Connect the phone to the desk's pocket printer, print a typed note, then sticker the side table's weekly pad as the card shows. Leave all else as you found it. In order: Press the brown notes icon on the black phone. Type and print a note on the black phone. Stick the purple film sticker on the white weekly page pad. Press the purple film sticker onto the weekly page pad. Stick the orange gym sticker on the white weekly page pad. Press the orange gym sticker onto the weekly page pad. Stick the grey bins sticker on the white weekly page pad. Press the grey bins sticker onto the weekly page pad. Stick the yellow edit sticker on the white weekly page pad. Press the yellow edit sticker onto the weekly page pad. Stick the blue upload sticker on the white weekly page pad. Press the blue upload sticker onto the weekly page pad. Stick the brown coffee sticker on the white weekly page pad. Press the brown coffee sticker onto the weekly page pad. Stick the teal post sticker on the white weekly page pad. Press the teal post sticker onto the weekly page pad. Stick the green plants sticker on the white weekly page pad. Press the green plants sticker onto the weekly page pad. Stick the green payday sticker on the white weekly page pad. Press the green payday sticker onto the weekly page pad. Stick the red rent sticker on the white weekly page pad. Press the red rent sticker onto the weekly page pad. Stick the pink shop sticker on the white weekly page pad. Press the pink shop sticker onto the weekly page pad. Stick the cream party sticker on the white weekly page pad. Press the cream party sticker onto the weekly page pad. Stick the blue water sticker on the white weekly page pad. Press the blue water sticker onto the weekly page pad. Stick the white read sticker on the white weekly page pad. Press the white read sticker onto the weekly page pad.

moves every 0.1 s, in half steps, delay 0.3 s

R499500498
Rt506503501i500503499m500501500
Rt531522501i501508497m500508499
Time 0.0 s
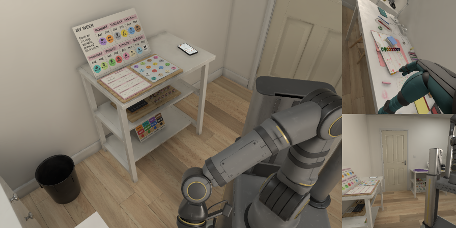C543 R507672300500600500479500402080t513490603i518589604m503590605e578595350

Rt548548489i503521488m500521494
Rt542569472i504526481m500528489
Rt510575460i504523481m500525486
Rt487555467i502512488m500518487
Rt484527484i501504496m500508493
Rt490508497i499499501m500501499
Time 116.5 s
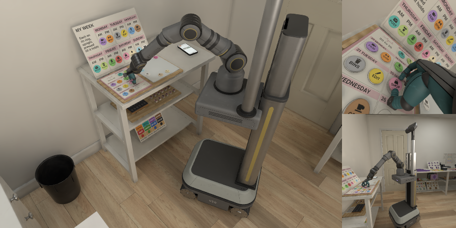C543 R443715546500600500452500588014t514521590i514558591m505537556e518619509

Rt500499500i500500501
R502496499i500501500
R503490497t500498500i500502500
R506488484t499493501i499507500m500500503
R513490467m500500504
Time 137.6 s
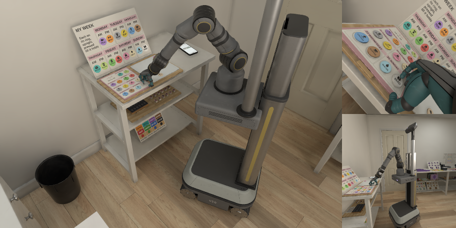C543 R464715539500600500426500568025t514513591i513564591m505536559e530609501

hold
Ri500500502m500501501
hold
R502502501t500495501i499507504
R502494501t500490507i499511509
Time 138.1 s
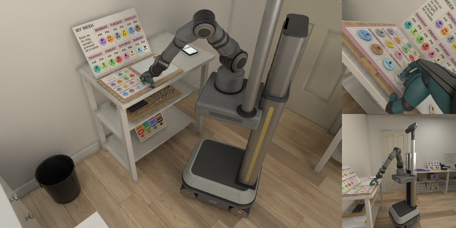C543 R464717538499600500426499568025t513513591i513565590m505536562e530611497

R501476502i500513509
R498454507499502498500i500513507
R493424512499506498500i500514503
R490390517500508500500i500503500
R490380517500510500500i500496499
R489390520499510498500i500494498
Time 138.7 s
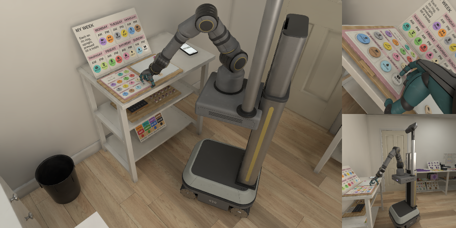C543 R464712538500600500427499568042t513503597i513579600m505537563e532607502

R490414517499510498500
R492442515498508499500
R495466510
hold
R499494502500502500500
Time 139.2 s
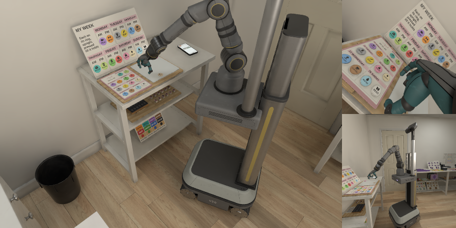C543 R462692542500600500432500573041t513503598i513576598m505537563e544599514

R499498502
hold
hold
hold
hold
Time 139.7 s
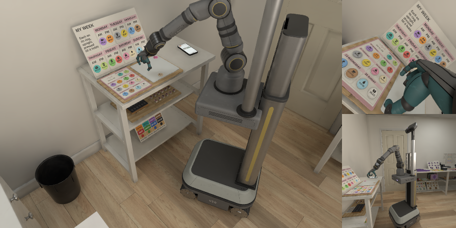C543 R462689542500600500433500574041t513503598i513576598m505537563e546598514

hold
hold
hold
hold
hold
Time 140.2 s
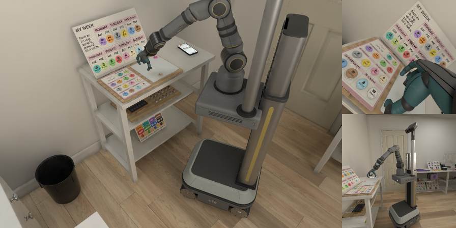C543 R461689543500600500433500574041t513503598i513576598m505537563e546598514

hold
hold
hold
hold
hold
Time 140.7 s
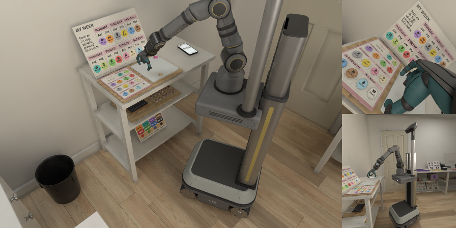C543 R461689543500600500433500574041t513503598i513576598m505537563e546598514

done
